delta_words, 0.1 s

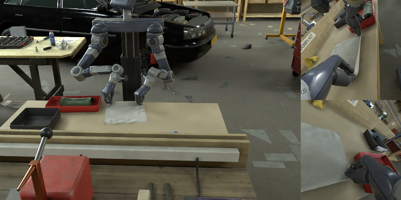R -292 891 1866, 0 100 -1, -62 0 -79, 0, tips 17 49 123, 26 47 125, 6 51 126, -10 43 56, -22 42 51. L -82 899 1858, 0 100 0, 82 0 57, 0, tips 15 -40 124, 24 -49 125, 6 -47 125, -10 -43 56, -22 -42 51. Base. Camera 1744, 0 43 90, 100 1 0

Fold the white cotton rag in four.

R left 3 up 1 tipaway 0t502523488i492487493m498486491r500499500l500500500 L right 1 tipaway 0t504473488i495514494m499512493r500500500l501501500 B500500500
